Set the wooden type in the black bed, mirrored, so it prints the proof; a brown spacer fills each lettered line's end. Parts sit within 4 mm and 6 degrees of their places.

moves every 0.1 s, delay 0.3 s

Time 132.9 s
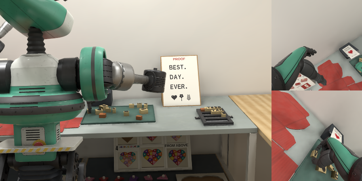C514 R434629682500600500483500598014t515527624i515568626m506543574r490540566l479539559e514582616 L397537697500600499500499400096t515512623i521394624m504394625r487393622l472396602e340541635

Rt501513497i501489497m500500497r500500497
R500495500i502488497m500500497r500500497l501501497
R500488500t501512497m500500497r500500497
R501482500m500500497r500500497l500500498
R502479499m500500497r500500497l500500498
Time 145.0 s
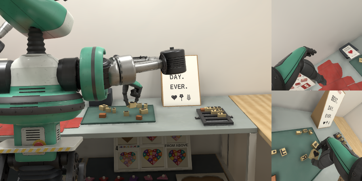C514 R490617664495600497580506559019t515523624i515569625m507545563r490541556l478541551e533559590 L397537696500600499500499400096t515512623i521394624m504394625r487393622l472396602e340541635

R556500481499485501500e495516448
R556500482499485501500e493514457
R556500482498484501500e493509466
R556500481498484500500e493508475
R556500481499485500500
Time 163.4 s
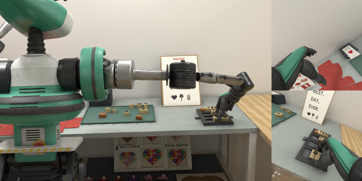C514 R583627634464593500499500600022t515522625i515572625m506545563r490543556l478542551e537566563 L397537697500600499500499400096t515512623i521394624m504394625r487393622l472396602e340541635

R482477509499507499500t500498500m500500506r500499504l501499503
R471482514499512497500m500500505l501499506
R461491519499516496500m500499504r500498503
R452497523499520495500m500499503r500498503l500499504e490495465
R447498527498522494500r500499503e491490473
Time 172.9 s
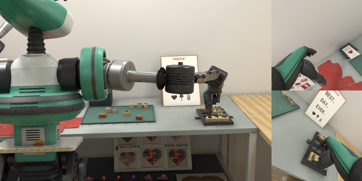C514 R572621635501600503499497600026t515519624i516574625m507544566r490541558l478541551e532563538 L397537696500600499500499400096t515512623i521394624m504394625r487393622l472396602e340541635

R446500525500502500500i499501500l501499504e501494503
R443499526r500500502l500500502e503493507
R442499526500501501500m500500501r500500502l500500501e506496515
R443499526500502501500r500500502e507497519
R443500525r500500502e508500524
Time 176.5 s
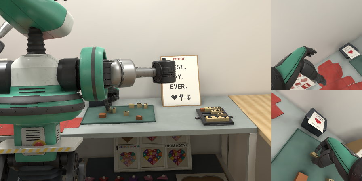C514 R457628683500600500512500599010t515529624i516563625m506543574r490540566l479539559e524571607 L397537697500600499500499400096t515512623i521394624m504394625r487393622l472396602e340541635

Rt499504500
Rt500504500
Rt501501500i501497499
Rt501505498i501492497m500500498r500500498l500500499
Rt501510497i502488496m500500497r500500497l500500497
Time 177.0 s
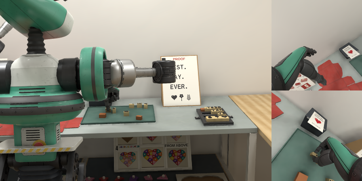C514 R457628683500600500512500599003t515533624i516558626m506544575r490540566l479539559e524571607 L397537697500600499500499400096t515512623i521394624m504394625r487393622l472396602e340541635

Rt501512496i502488496m500500497
R500498500t501512496m500500497r500500497l501500497
R500492500m500500497r499500497
R499485499m500500497l501501498
R498480499m500500497r500500497l500500498
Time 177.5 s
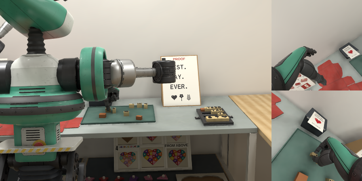C514 R457628683500600500512500599001t515534624i516556625m506544572r491540563l479539557e524571607 L397537697500600499500499400096t515512623i521394624m504394625r487393622l472396602e340541635

R496480499499499500500
R490494500500495500500m500500497r500501497l500500498
R485510499500492500500
R487515499499492500500m500500497l500501499
R492511500500493500500e499499502
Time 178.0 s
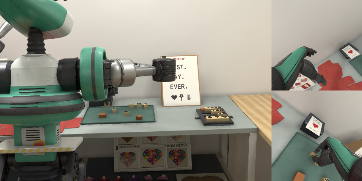C514 R456620683500600500510500599001t515534624i516556625m506544567r490540559l479539554e524569608 L397537696500600499500499400096t515512623i521394624m504394625r487393622l472396602e340541635

R497509500500496500500m500501498r500501499l500501499e500499500
R499507499
R500506499
R500504500m500500499r499501499l500501499
hold
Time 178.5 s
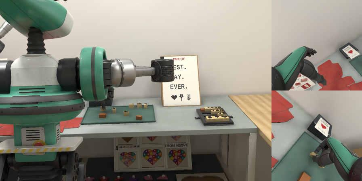C514 R451626683500600499499501600001t515534624i516556625m506545564r490541557l478541552e523570609 L397537697500600499500499400096t515512623i521394624m504394625r487393622l472396602e340541635

hold
hold
R500500499t501509498i501491497r500501500
Rt500503499i500497499
Rt500499500i500501500r500499500
R500499500t500499500i500501500r500499500
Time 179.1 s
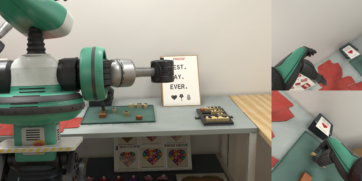C514 R451628683500600499499501600002t515534624i516556625m506545563r490542556l478542551e522570609 L397537697500600499500499400096t515512623i521394624m504394625r487393622l472396602e340541635

R500498500t500499500i500502500
R500497500t500498500i500502500
R500492500t500494500i499507500m500500502r500500501l500499501
R500486500500499500500t500489500i499513500r500498503
R500479500500495500500t500489500i499513500m500499507r500499506l500499504
R500476499500490500500t501494500m500499504r500499504l501499503
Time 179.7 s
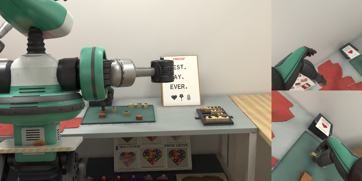C514 R451628683500600499499501600005t515532624i516559626m507545563r490542556l478542551e522570609 L397537697500600499500499400096t515512623i521394624m504394625r487393622l472396602e340541635

R500482500501483501500t500498500m500499507l501499506
R500492500500476501500t500499500m500500505r500500502l501499504
R500498500500469500500m500500505r500500502l501500504
R500500500501465500500r500500502l500500502
R500500500501463501500r500500502e503497496
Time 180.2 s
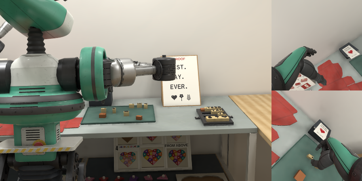C514 R451618683500600500484500599024t515520624i515573626m507544570r490540561l478540556e524567607 L397537697500600499500499400096t515512623i521394624m504394625r487393622l472396602e340541635

R500499500500463501500r500500502
R500499501500463501500r500500502
R500500500500463500500
R500500500500464500500
R499500500500466500500
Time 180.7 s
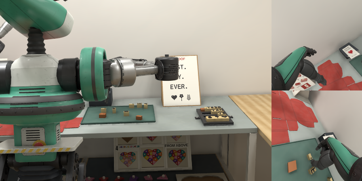C514 R451618683500600500429500570024t515520624i515574626m507543574r490540565l478539559e526567604 L397537697500600499500499400096t515512623i521394624m504394625r487393622l472396602e340541635

R499504499500472500500
R500506499500478500500
R500508500500484500500
R500508500500490500500
R500505500
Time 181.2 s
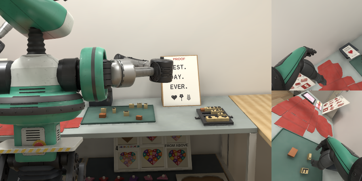C514 R451619682500600500401500516024t515520624i515574626m507543574r490540566l478539559e521570612 L397537697500600499500499400096t515512623i521394624m504394625r487393622l472396602e340541635

R500502499500499500500e500497500
hold
hold
R501508499501496500500t500502500i500496500
R503516498501493500500t500508500i500494500
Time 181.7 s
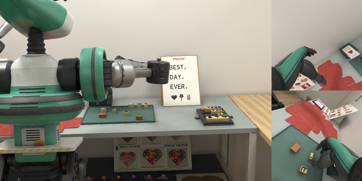C514 R450622682500600499400500499024t515520624i515574626m507543574r490540566l478539559e518572615 L397537697500600499500499400096t515512623i521394624m504394625r487393622l472396602e340541635

R502516498t500510500i500494500
R501510499500498500500t500504500i500494500
R500504500t500503500i500495500
Ri500496499
Rt501507498i501493498m500500498r500500498l501500499
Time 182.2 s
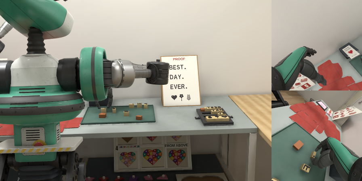C514 R451626682500600500400500493017t515525624i515569626m507543574r490540566l478539559e518573615 L397537697500600499500499400096t515512623i521394624m504394625r487393622l472396602e340541635

R500499500t501512497i502489497m500500497r500500497l501500497
R500493500i502489497m500500497r500500497
R500485499t501512497i502488497m500500497r500500497l501500497
R501479499m500500497r500500497
R505477499500501500500m500500497r500500497l500500498
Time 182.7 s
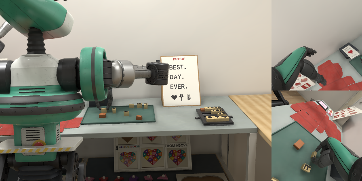C514 R451628682500600500400500492011t515528624i515565625m507544573r490540564l479539558e517574615 L397537697500600499500499400096t515512623i521394624m504394625r487393622l472396602e340541635

R514480497500503501500m500500497r500500497l500500498
R524486494500507501500
R537492492500512502500m500500497r500501498l500501498e521492472
R547497489501515502500
R555499487501519503500m500500497r500501498l500501498
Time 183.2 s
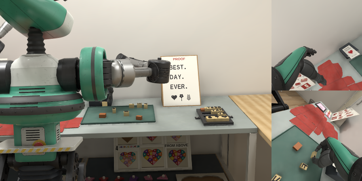C514 R454618681499600501400499494011t515529624i516564626m507544568r490540560l479539554e519571613 L396537697500600499500499400096t515512623i521394624m504394625r487393622l472396602e340541635

R559500486501521503500
R560500486502522503500
R560500486502523502500m500501499r499502499l500501499
R560499486502523502500
R560499486503522502500
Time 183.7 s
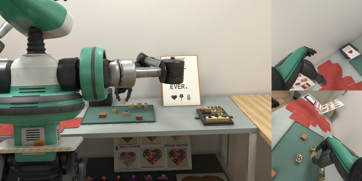C514 R479616677495600503403495524011t515529624i516564626m507544564r490541557l478541551e532567593 L397537697500600499500499400096t515512623i521394624m504394625r487393622l472396602e340541635

R560500486503522502500
R560500486503522501500
R560500486503523501500e500492469
R559500485503523501500e499495474
R559499486503522501500
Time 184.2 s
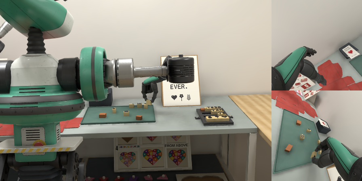C514 R511616670493599510421489561011t515529624i516564626m507545563r490542556l478542551e537562570 L397537697500600499500499400096t515512623i521394624m504394625r487393622l472396602e340541635

R559499486503522500500
R559501485503523500500
R558500486504523500500
R555499487504521499500
R550500487503520499500
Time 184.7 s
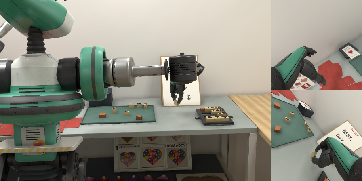C514 R543616664497598517453483587011t515529624i516564626m507545563r490542556l478542551e537558557 L397537696500600499500499400096t515512623i521394624m504394625r487393622l472396602e340541635

R541504489502517499500t502512497
R532507492502514498500
R520509496501510498500
R511508497501506499500
R505505499
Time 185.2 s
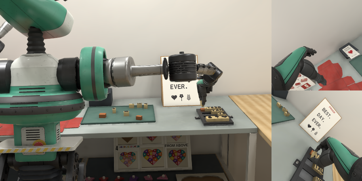C514 R571617659504597523488478597011t515529624i516564626m507545563r490542556l478542551e536557553 L397537696500600499500499400096t515512623i521394624m504394625r487393622l472396602e340541635

hold
hold
hold
hold
R499507500499501500500
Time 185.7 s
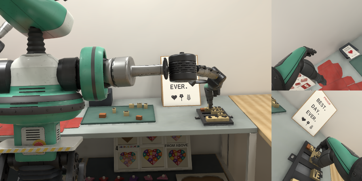C514 R578621658508597524498476597011t516529624i516564626m507545563r490542556l478542551e536557553 L397537697500600499500499400096t515512623i521394624m504394625r487393622l472396602e340541635

R498514500498501500500
R498514500
R500510499
R500505496
R499502495499500500500
R499500498493500500500
